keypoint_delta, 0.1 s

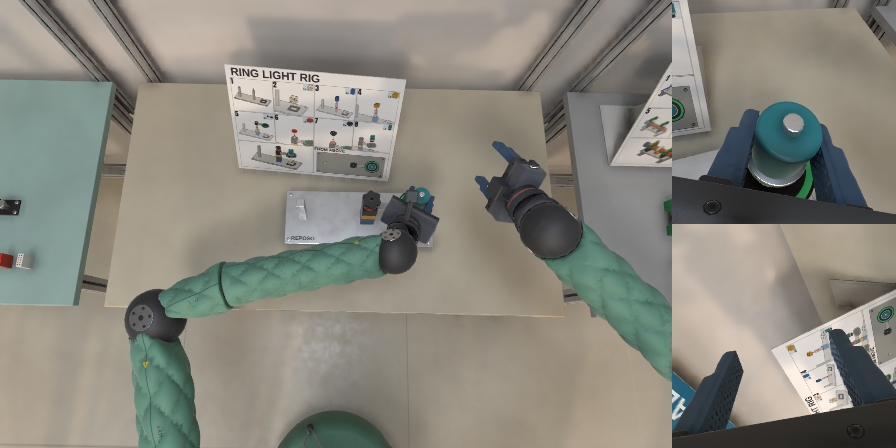R 311 768 322, -16 59 79, -23 76 -61, 68. L 201 917 304, 39 56 73, 88 0 -47, 39. Base. Camera 1106, 1 97 25, 100 -1 0

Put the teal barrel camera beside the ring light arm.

R500500500 L501503499464500519532499482 B500500500
